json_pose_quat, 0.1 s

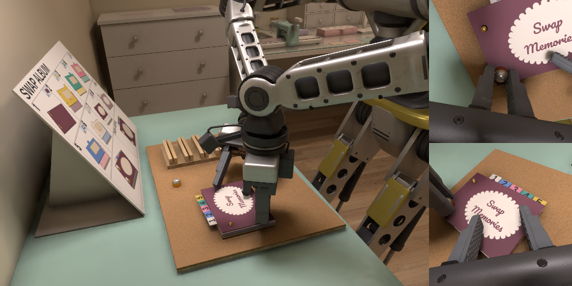R 488 165 41, 57 63 -53, 74 -67 0, 48. L 465 256 41, 0 0 -100, -50 -87 0, 17. Base. Camera 651 676 404, -23 -86 -45, -96 28 -5
{"right": {"position": [0.488, 0.165, 0.041], "rotation": [0.195, -0.800, -0.356, -0.442], "gripper": 0.048}, "left": {"position": [0.465, 0.256, 0.041], "rotation": [0.001, 0.966, -0.259, 0.000], "gripper": 0.017}, "base": [0.000, 0.000, 0.000]}

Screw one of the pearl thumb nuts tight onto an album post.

{"right": {"position": [0.486, 0.164, 0.029], "rotation": [0.191, -0.806, -0.359, -0.430]}, "left": {"position": [0.466, 0.256, 0.040], "rotation": [0.001, 1.000, -0.005, 0.001], "gripper": 0.032}}
